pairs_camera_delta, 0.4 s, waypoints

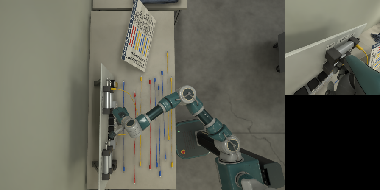R -159 134 1026, -29 30 91, -46 -88 15, 12, tips 18 28 107, 17 66 108, 7 43 74, -10 40 66, -22 39 59. Camera 1320, 0 -7 -100

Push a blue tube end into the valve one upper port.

position x=+34 y=+128 z=+74 rotation rx=+2.1 ry=-3.8 rz=-19.5 grip=+1 thumb thumb_x=+0 thumb_y=-1 thumb_z=+1 index index_x=+0 index_y=+0 index_z=+0 middle middle_x=+0 middle_y=+1 middle_z=-1 ring ring_x=+0 ring_y=+0 ring_z=+0 little little_x=+0 little_y=+0 little_z=+0
